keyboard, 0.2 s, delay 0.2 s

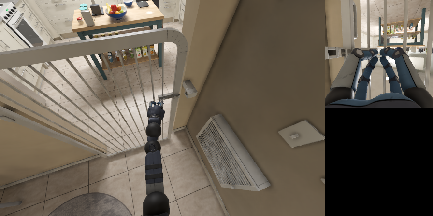R -36 619 406, 1 50 87, -70 -61 36, 12, tips 0 -14 146, 14 0 147, 0 14 146, -14 0 147. Base. Head 0 58. Camera 994, 0 85 53, 100 0 0

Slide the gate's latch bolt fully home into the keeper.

> d18 w6
